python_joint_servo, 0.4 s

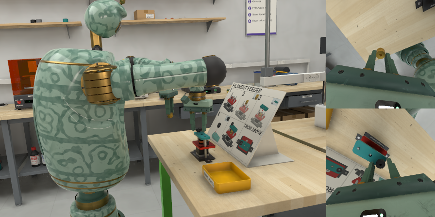R joints 102 12 -99 94 -117 98 7, 454 -4 961, 0 0 -100, -70 71 0, 36. L joints 109 54 -100 125 127 -103 59, 401 220 999, 0 0 -100, -68 -74 0, 25. Torso joints 315. Base. Camera 21 -1025 1262, 26 95 -19, 96 -28 -6
right.servo_j([1.778, 0.218, -1.729, 1.641, -2.034, 1.709, 0.117])
right.gripper.move(0.036)
left.servo_j([1.904, 0.948, -1.751, 2.174, 2.210, -1.798, 1.033])
left.gripper.move(0.025)
torso.move(0.315)
base.move(0.000, 0.000, 0.000)

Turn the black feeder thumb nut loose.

right.servo_j([1.697, 0.229, -1.636, 1.641, -2.155, 1.814, 0.964])
left.gripper.move(0.001)
